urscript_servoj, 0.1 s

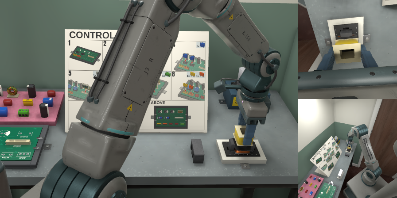R joints -2 34 -21 102 17 46 29, 558 -120 70, 1 0 -100, 83 56 1, 52. Torso joints 444. Camera -239 -298 672, 72 44 -54, 54 -84 3
servoj([-0.0416, 0.5971, -0.3720, 1.7869, 0.2919, 0.8070, 0.4991])
rq_move(135)
set_torso([0.444])

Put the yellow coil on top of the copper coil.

servoj([-0.0507, 0.5964, -0.3750, 1.7970, 0.2886, 0.7876, 0.5059])
rq_move(159)
